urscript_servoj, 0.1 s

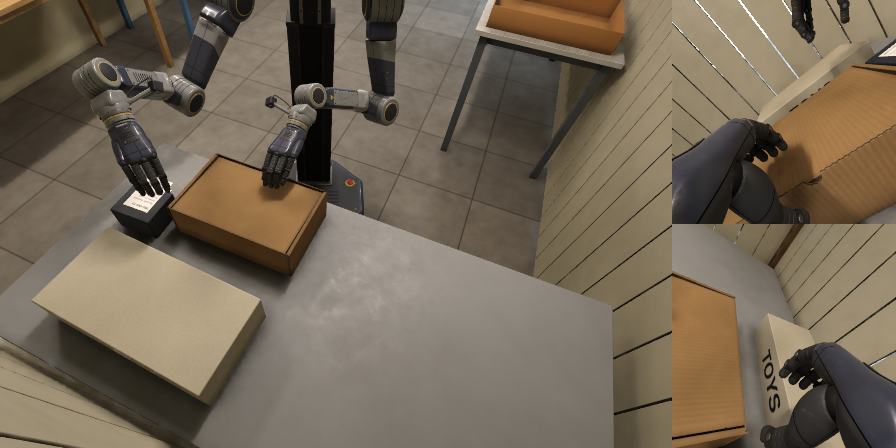R joints 37 54 -15 74 51 -93 -41, 600 -328 989, 16 10 -98, 81 56 18, 59, tips 15 10 125, 21 84 126, 4 84 125, -12 84 121, -27 87 110. L joints 6 21 -55 104 -14 -60 34, 491 -76 892, 40 -17 -90, -83 35 -44, 72, tips 15 -3 124, 21 -90 125, 4 -90 125, -12 -91 122, -27 -93 108. Torso joints 551. Base. Camera 1189 62 1642, -59 3 -81, 0 100 4
servoj([0.6396, 0.9426, -0.2533, 1.2949, 0.8905, -1.6157, -0.7166]) # right
rq_move(97) # right
set_thumb([0.015, 0.010, 0.125]) # right
set_index([0.021, 0.084, 0.126]) # right
set_middle([0.004, 0.084, 0.125]) # right
set_ring([-0.012, 0.084, 0.121]) # right
set_little([-0.027, 0.087, 0.110]) # right
servoj([0.0999, 0.3609, -0.9568, 1.8113, -0.2500, -1.0531, 0.5882]) # left
rq_move(63) # left
set_thumb([0.015, -0.003, 0.124]) # left
set_index([0.021, -0.090, 0.125]) # left
set_middle([0.004, -0.090, 0.125]) # left
set_ring([-0.012, -0.091, 0.122]) # left
set_little([-0.027, -0.093, 0.108]) # left
set_torso([0.551])
set_base([0.000, 0.000, 0.0000])

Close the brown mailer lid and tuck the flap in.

servoj([0.6640, 0.8796, -0.2383, 1.3894, 0.8628, -1.5920, -0.6635]) # right
rq_move(96) # right
set_thumb([0.015, 0.011, 0.125]) # right
set_ring([-0.012, 0.084, 0.122]) # right
servoj([0.1011, 0.3824, -0.9804, 1.7939, -0.2525, -1.0542, 0.6193]) # left
set_torso([0.552])
set_base([0.000, 0.000, 0.0004])
